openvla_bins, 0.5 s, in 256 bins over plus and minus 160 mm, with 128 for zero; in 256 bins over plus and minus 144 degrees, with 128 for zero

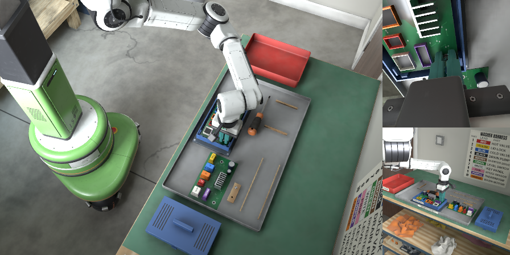R 122 39 1305, 1 51 86, 90 38 -23, 8. Base. Camera 1187, -1 -51 -86

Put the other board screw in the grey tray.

131 141 89 128 128 128 0 128 128 128
